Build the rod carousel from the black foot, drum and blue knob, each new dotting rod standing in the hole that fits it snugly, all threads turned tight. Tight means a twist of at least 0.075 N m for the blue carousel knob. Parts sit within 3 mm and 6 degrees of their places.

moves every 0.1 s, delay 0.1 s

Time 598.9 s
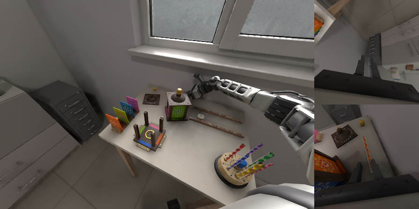C543 R542610391433566534547502588027e595556304 L378555289485582555404500473012e379532191

R496501508
hold
hold
R501503499
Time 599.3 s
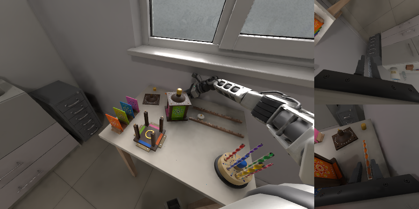C543 R541610393431564533544500590027e591557306 L378555289485582555404500473012e379532191

R501507499500500500500
R501510500
R500510500
R500509500
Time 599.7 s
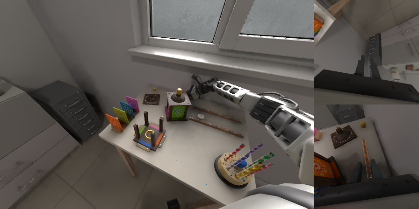C543 R541614393431564533544500590027e590559306 L378555289485582555404500473012e379532191

R500507500
hold
hold
R500501500500500500473
hold
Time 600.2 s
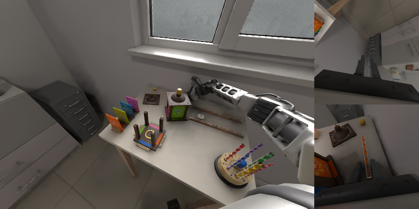C543 R542615393431564533544500590027e589559306 L378555289485582555404500473012e379532191

hold
hold
hold
hold
R504495495499502499500
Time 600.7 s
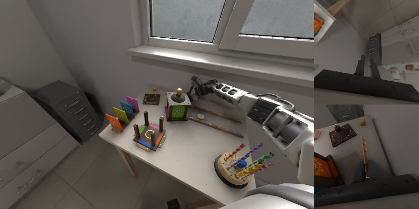C543 R542615393431564534544500590011e589559306 L378555289485582555404500473012e379532191

R509488488499504499500
R517482478498508499500
R522482469497511498500
R527483462496513497500
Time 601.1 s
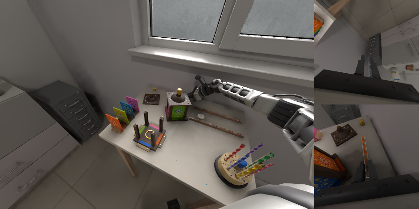C543 R548609385437567539554501584011e605553297 L378555289485582555404500473012e379532191

R529484457495515498500
R530484455495516498500
R529485455494515498500
R527484457493515498500
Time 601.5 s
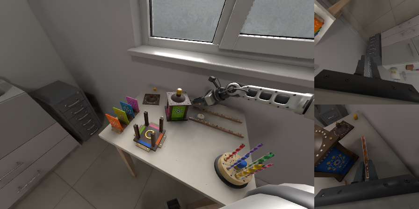C543 R561602366450572547572504570011e621539280 L378555289485582555404500473012e379532191

R524485460492515499500
R519486463490514500500
R515486467487513501500
R510485471485512503500
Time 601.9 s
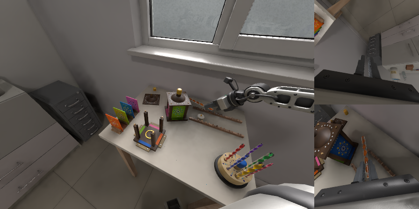C543 R570596350460579546585512552011e627529266 L378555289485582555404500473012e379532191

R507485473485511504500
R506486474485511504500
R506485474484512504500
R505485474484512504500
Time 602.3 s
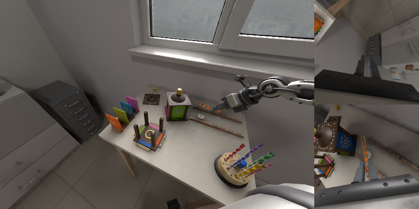C543 R573590338463586534591527532011e629524259 L378555289485582555404500473012e379532191

R505485474484511504500
R505485474484511504500e501496488
R505484474484511504500
R505485474484511503500
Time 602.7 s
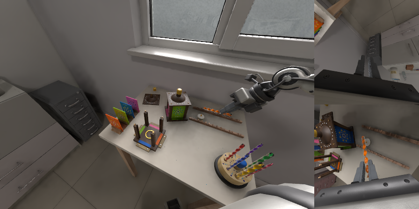C543 R576582326462591518592538506011e629522253 L378556289485582555404500473012e379532191

R504485474484511502500
R503484475484510501500
R503484476483510500500
R503484476482509500500
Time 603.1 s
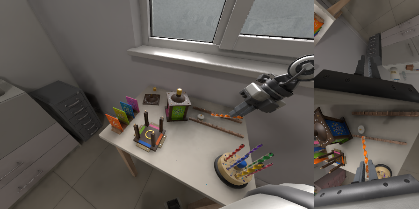C543 R577576316463593504591537485011e629520250 L378556289485582555404500473012e379532191

R502483476482509499500
R502483475483509499500
R502483475483509499500
R501485476482509499500
